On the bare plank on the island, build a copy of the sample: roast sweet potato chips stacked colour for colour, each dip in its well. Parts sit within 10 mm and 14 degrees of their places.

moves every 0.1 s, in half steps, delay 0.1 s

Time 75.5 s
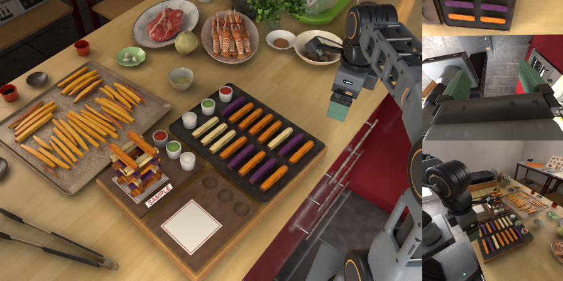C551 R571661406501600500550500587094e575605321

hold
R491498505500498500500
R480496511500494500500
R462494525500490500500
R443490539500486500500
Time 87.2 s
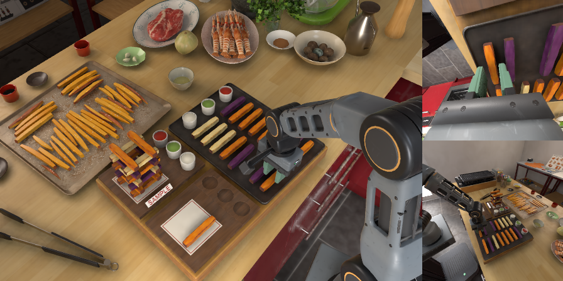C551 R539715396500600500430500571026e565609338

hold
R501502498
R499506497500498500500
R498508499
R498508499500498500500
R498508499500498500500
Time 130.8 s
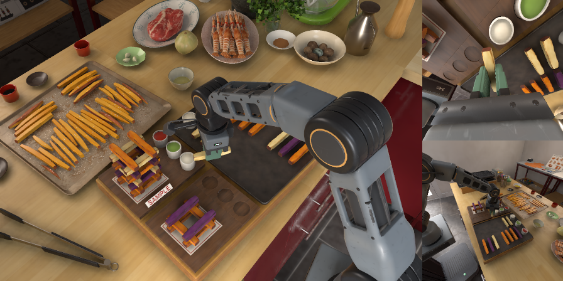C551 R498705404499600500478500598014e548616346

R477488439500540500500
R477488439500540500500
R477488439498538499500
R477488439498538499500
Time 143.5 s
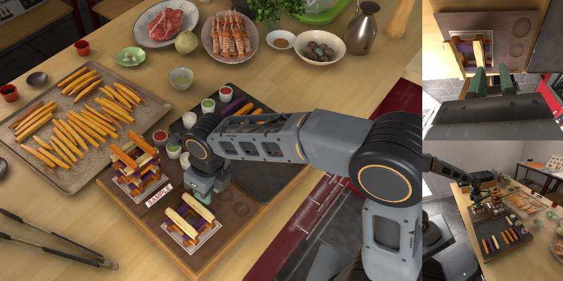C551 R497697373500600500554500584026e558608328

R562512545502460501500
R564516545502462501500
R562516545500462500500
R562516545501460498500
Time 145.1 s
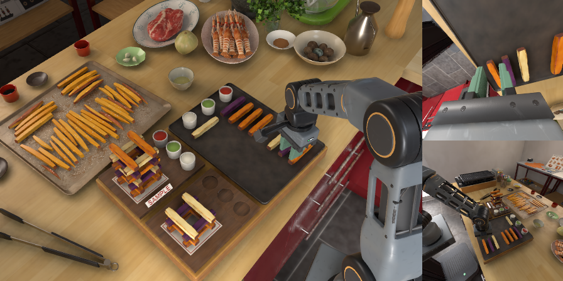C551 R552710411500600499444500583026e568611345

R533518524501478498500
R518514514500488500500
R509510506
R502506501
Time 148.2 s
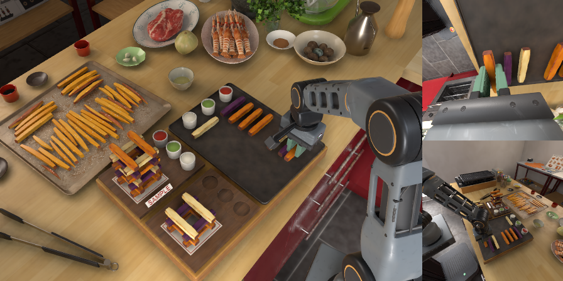C551 R552709410500600501427500569014e568611344

R421474433
R420478431
R420480431497500501500
R421482433
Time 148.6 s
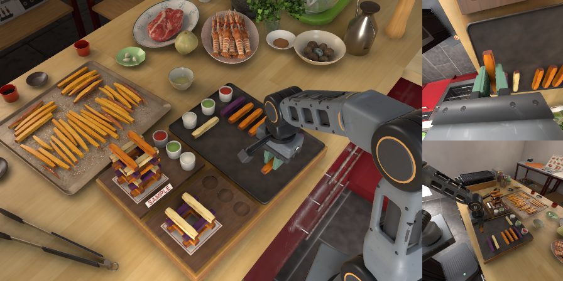C551 R535703396501600501428500569014e567607332

R419482433
R418482432
R419480433
R419480433
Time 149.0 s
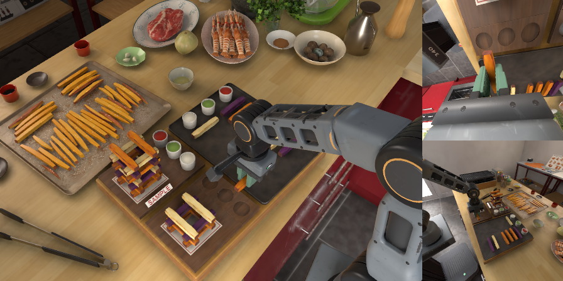C551 R518699381501600501428500569014e566606326

R418482430
R418482430
R424486437497502501500
R432490444
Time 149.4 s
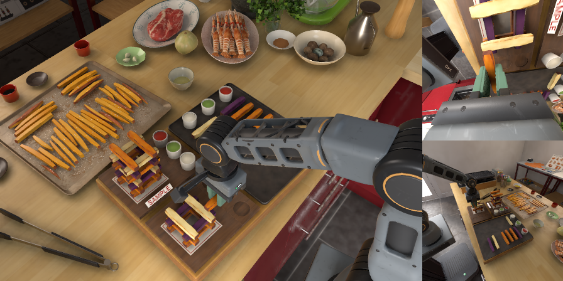C551 R500695366501600501428500570014e564606324

R448496457
R466502471
R480506485
R490508494
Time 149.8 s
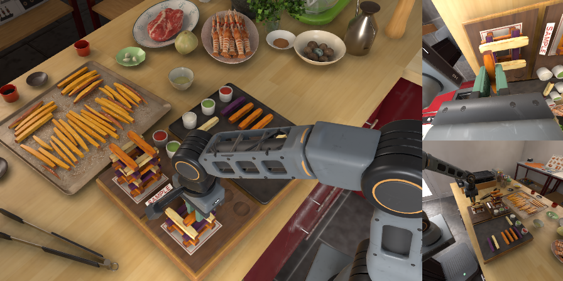C551 R491694358500600500429500570014e560607324

hold
hold
hold
R500514500
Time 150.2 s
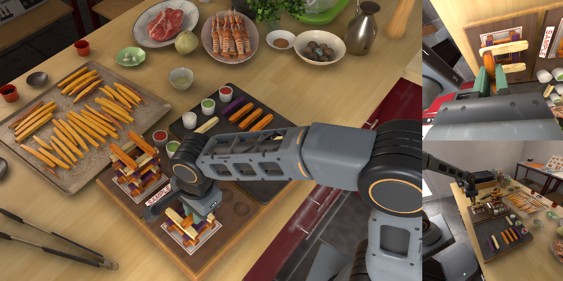C551 R490695357500600500429500570014e558607324

R500526500
R500530500
R500526500
R500518500
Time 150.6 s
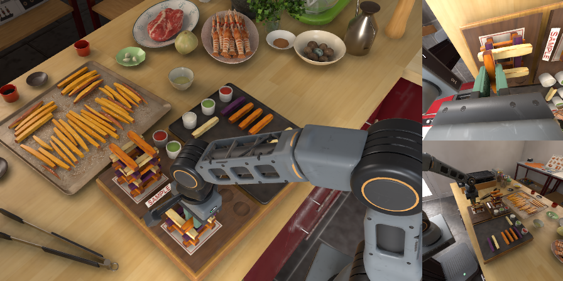C551 R490700357500600500429500570014e557608325

R500512500501498498512
hold
R500502500500500500500
hold
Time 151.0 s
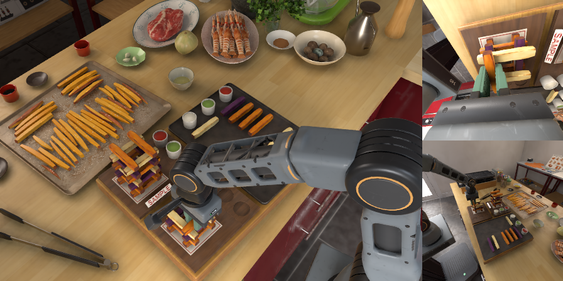C551 R490702357501600500428500569014e555608326

hold
hold
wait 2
R500484500
R501468503
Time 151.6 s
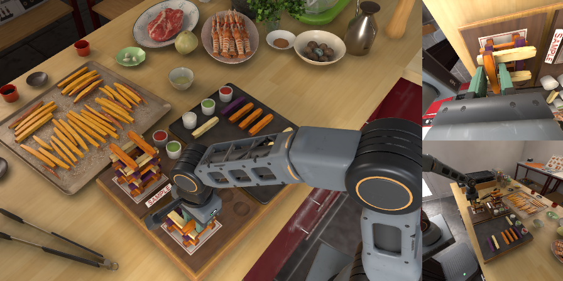C551 R490703357501600500428500570026e555608326

R508458516
R516458535
R530474560
R543496580
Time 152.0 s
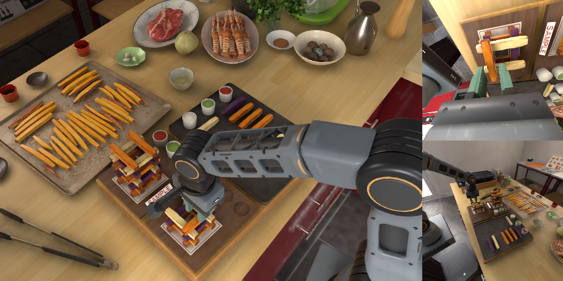C551 R492695361500600500428500570026e559607325

R546512590
R547520592
R547524591502500501500
R547526591
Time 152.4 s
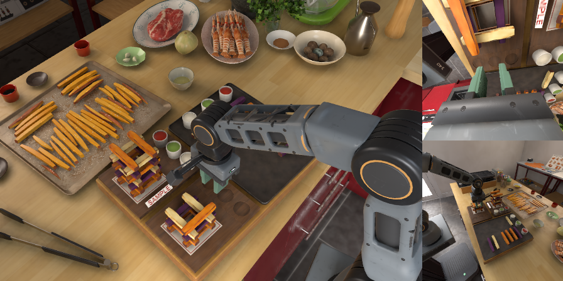C551 R501696380500600500428501570026e559608330

R547524591
R547524591
R546524590
R547526592
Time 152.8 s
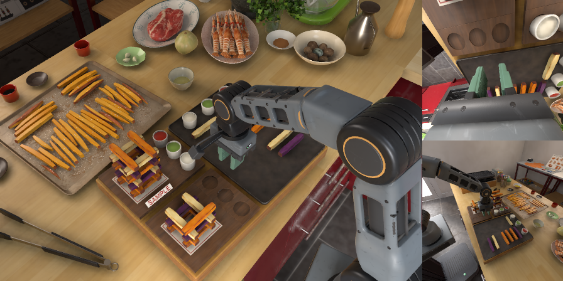C551 R512701399500600500428500570026e557611339

R547526592
R547526591
R547526591
R546526590
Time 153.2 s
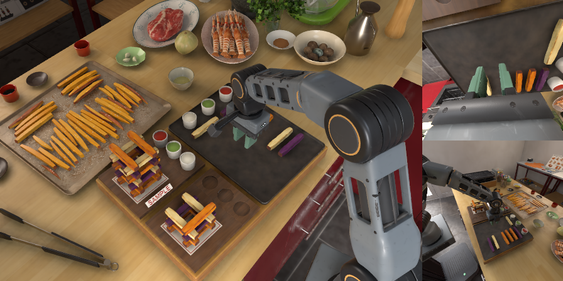C551 R522706419500600500428500570026e556616352

R543526585
R538526572
R526524552
R516520535502500501500
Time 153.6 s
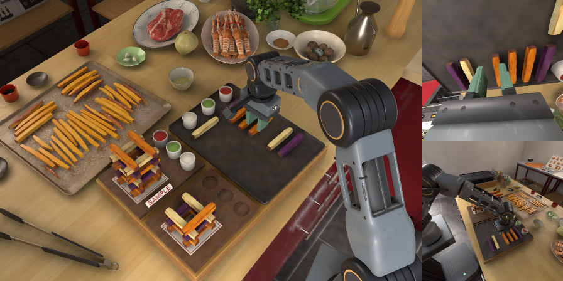C551 R531711436500600499428501570026e557624365

R508514518
R504512506
R501506503
hold
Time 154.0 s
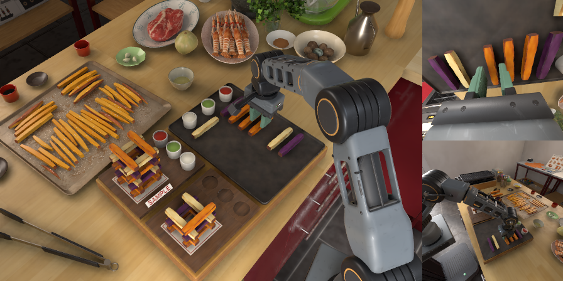C551 R533715441500600500428500570026e557628369

hold
hold
R498502499
R501506498498498499500
R501510498
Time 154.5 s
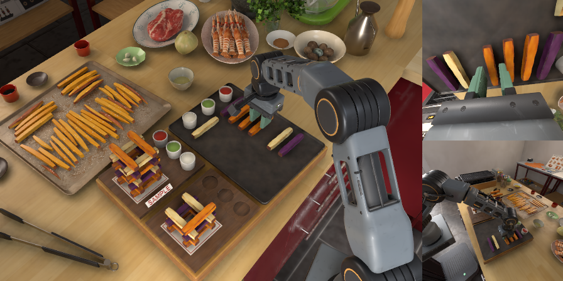C551 R533715441500600500428500570026e557628369

R503512499500498500500
R501512498
R500510500
R500510500
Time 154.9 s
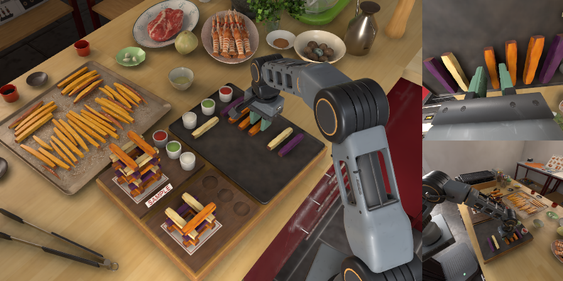C551 R534718441500600500427500569026e557629369

R500512500
R500510500500500500486
hold
hold
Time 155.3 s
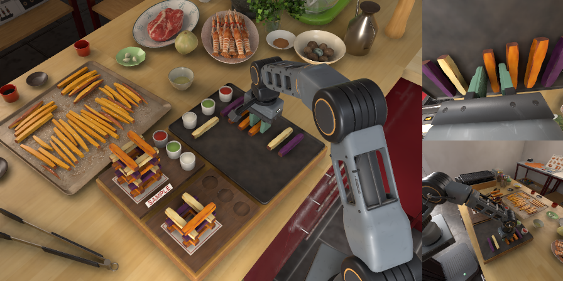C551 R534720441500600500427500569026e557630370

R500500500
hold
hold
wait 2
R500484500
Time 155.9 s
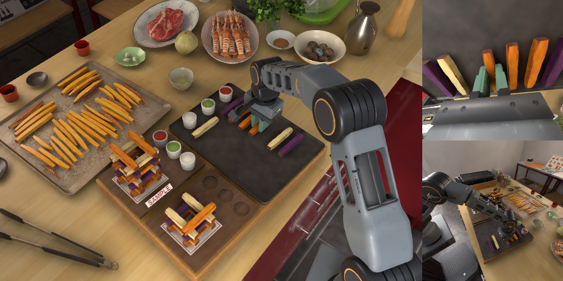C551 R534720441500600499427500569014e557630370

R496466494
R482448475
R466444452
R452450433
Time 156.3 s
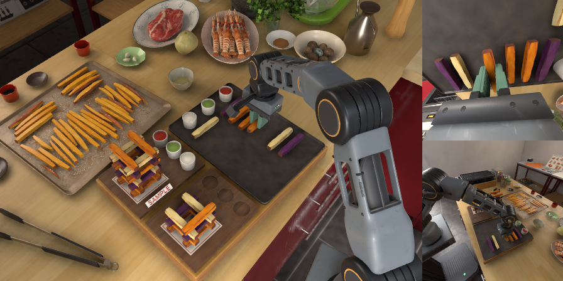C551 R531712437500600500427500569014e557626367

R444464421
R439474417
R439478417
R438480414
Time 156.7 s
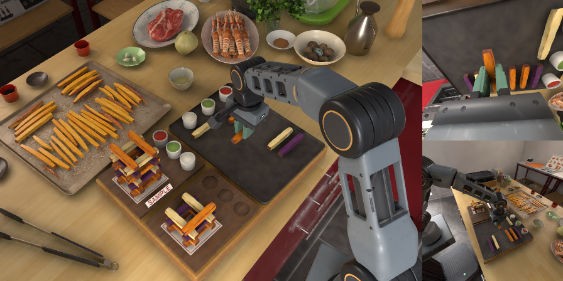C551 R519704420500600500427500569014e555618354

R438480414
R436480413
R437482412498502499500
R438482414
